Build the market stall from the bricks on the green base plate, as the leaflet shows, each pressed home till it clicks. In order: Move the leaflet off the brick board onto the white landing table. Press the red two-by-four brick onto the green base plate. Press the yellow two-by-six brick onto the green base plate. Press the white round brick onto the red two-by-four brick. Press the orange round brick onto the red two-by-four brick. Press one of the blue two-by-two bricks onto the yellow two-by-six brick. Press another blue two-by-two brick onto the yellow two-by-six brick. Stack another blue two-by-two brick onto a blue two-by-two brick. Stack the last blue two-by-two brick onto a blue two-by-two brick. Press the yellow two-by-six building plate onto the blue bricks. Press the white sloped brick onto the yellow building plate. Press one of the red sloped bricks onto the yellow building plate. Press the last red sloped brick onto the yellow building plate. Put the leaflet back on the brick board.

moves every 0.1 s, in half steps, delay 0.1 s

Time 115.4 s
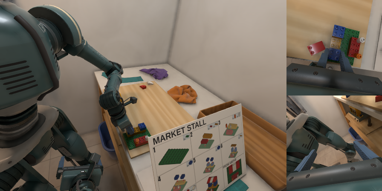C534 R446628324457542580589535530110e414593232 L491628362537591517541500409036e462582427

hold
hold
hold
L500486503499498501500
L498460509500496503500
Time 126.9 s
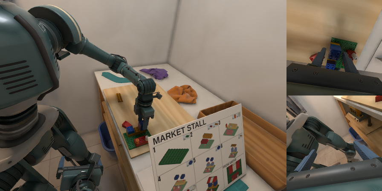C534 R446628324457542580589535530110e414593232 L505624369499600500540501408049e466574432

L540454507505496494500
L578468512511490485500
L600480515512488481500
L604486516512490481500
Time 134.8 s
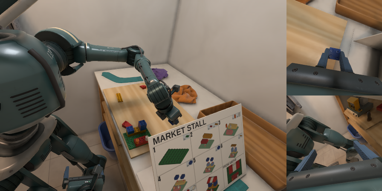C534 R446645324457542580589535530110e414610232 L538608363548583530553500415030e490555418

L392510491501510501500
L394518498501510501500
L394524501501508501500e495512512
L395526502500508500500e501492499
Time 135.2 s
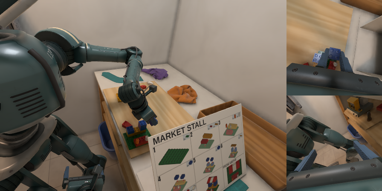C534 R446645324457542580589535530110e414610232 L514610362550583526547500412030e488557422

L401524502500508500500e509470487
L414520503500508503500e512464475
L434516502500506503500e513466474
L462510500e509480481
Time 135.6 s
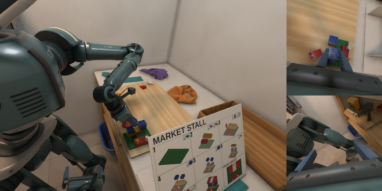C534 R446645324457542580589535530110e414610232 L494614362551583523541500409030e490553420

hold
L499502501
hold
L500502500
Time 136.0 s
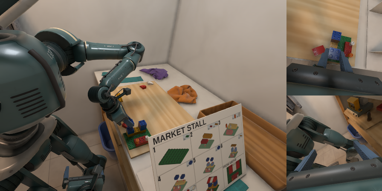C534 R446645324457542580589535530110e414610232 L491615363551583523541500409030e491550418

L503512503
L506524503
L503528503
L501524501501500499500
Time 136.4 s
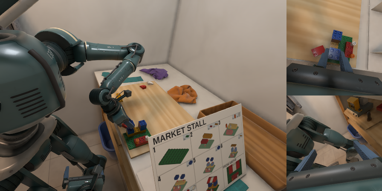C534 R446645324457542580589535530110e414610232 L492619363551583523541500409030e490552418

L500512500
L500504500
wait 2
L500502500
L501504499500500503500
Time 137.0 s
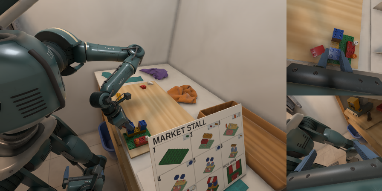C534 R446645324457542580589535530110e414610232 L492621363551583523541500409030e491554417

L501504499
L503506500
L501506501
L497506503
L497506500
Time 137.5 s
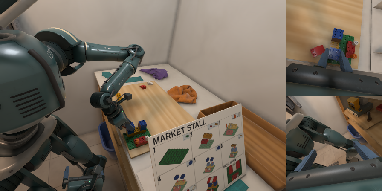C534 R446645324457542580589535530110e414610232 L492622363550583523541501409030e490554417

L498506496
hold
L500504500
L500508503
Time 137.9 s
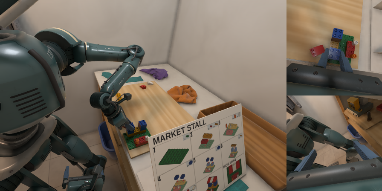C534 R446645324457542580589535530110e414610232 L492622363551583523541501409030e491554417

L500512503
L500516503
L500522503
L500528503
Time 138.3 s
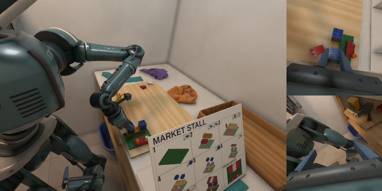C534 R446645324457542580589535530110e414610232 L492622363551583523541501409030e491554417

L501502501
hold
hold
hold
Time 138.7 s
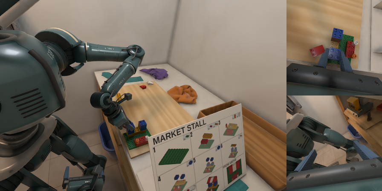C534 R447646324457542580589535530110e414611232 L492622363550583523541501409030e490554417

L500500500500500500500
hold
L499500501
hold
L499498501
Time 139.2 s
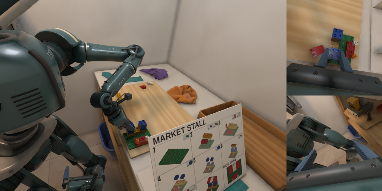C534 R446645324457542580589535530110e414610232 L492622363550583523541501409030e490554417

L499498499
L499500499500498500500
L499502499
hold
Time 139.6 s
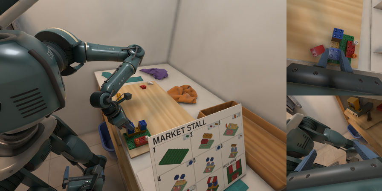C534 R446645324457542580589535530110e414610232 L492621363550583523541501409030e491554417

L500502500
L501504501
L499502501
L496502502
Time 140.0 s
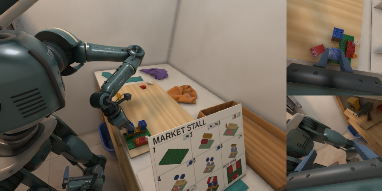C534 R446645324457542580589535530110e414610232 L492622363550583523541500409030e491554417

L499502499
L500502497
hold
L500502500
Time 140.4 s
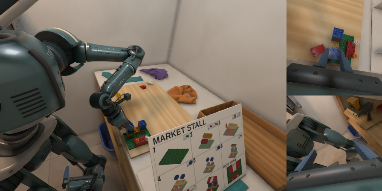C534 R446645324457542580589535530110e414610232 L492622363550583524542501409030e491554417

L500506500
L500512500
L500516500
L500518500
L500520500
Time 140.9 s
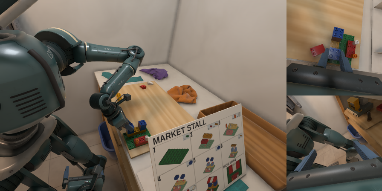C534 R446645324457542580589535530110e414610232 L492623363551583524542501409030e491555417

L500524500
L503502500500500500500
L500502500499500501500
hold
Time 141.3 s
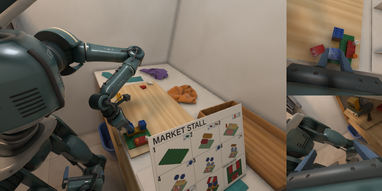C534 R446646324457542580589535530110e414610232 L492623363552582524542501409030e491555416

L500502500
hold
hold
L500502500499500501519
hold
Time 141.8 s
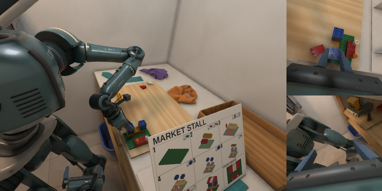C534 R446645324457542580589535530110e414610232 L492623363551582524542501409030e491555416

hold
L500500500499500501500
hold
hold
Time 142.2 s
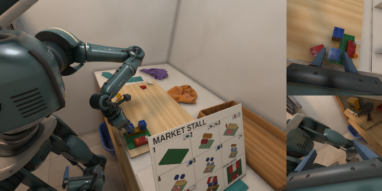C534 R446645324457542580589535530110e414610232 L492623363551583524542500409049e491555417

hold
L500480503500498500500
L501456511500496500500
L501458544499480504500
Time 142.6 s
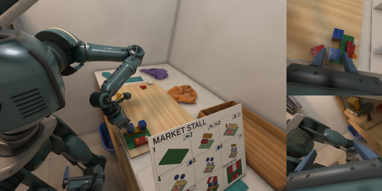C534 R446645324457542580589535530110e414610232 L492620363550583524542500409049e490554417

L500478584496460507500
L501492606493450507500
L500498610493448507500
L501498609495448506500
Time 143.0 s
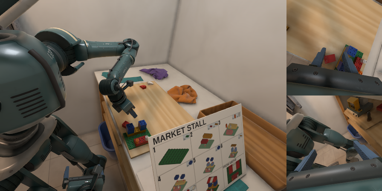C534 R446645324457542580589535530110e414610232 L492615382538586534567500426049e483550433

L501498609495446506500
L495500606492446506500e416488575
L488500608492446506500
L471502600492446503500
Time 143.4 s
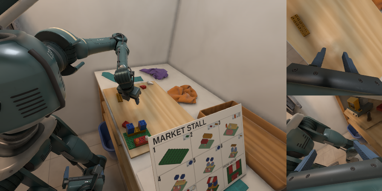C534 R446645324457542580589535530110e414610232 L491615406517590540591501459049e465549452

L450508590492446503500
L435512584492446503500
L426514579492448500500
L426514576493448499500
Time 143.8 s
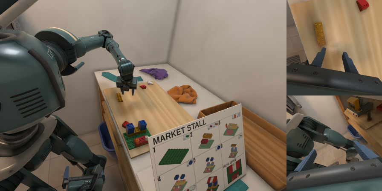C534 R446645324457542580589535530110e414610232 L479617425499593537600501499049e442549464

L428516570493450499500
L449528551493464499500
L472544528497480500500
L489538512499492501500
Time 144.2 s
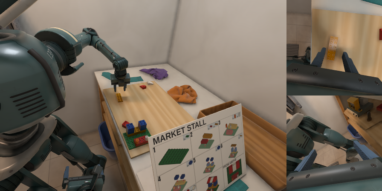C534 R446645324457542580589535530110e414610232 L466622438489595530595501531049e418548468

hold
L500502500
hold
hold
L500514500501500499500
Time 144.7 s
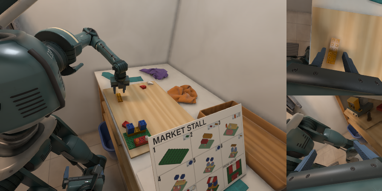C534 R446645324457542580589535530110e414610232 L465626439488595530595502532049e418548468

L497532500503500497500
L497540500
L499536501
L500530500
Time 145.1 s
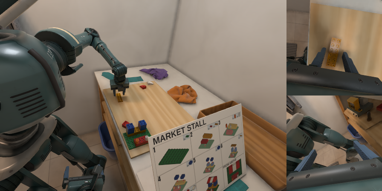C534 R446645324457542580589535530110e414610232 L465631439489594531595500532049e420548468

L500522500
L500512500
hold
hold
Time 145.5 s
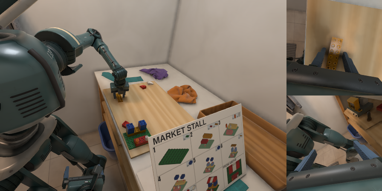C534 R446645324457542580589535530110e414610232 L465636439489594531595500532049e423549468

L500502500500500500460
L500500500499500499460
L503500500500500497460
L503500500501500499465
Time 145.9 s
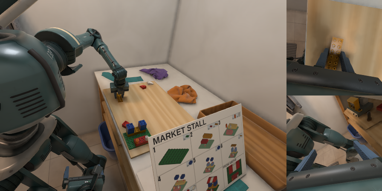C534 R446645324457542580589535530110e414610232 L464636439489595531595500532031e423549468

hold
hold
L500500500
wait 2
L501472499500502500500
L510446492500506500500
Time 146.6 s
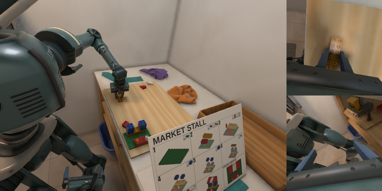C534 R446645324457542580589535530110e414610232 L465635439490594531595500532030e423549468

L536444473500522500500
L560454452500538500500
L575460441500548500500
L578464438500550500500e590500484
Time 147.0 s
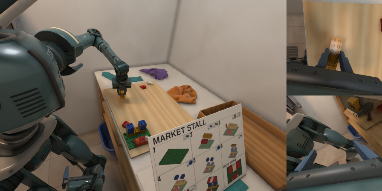C534 R446645324457542580589535530110e414610232 L472624433495595532599500516030e427549468

L578466435500550500500e592494476
L575466433501550499500e587490473
L561472423501552499500
L550478413500554500500
